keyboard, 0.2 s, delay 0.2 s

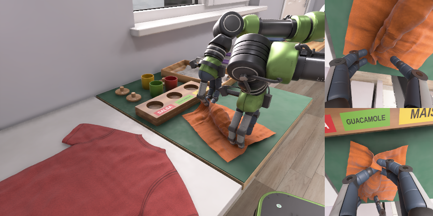R 143 332 612, 1 100 1, 71 -1 70, 0, tips 0 -6 142, 12 4 143, -12 5 144. L 210 354 456, -3 100 -3, 69 5 73, 52, tips 0 35 145, 12 -34 147, -12 -34 147. Base. Camera 1173, -1 50 87, 100 3 0

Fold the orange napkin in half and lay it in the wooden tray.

L> f1
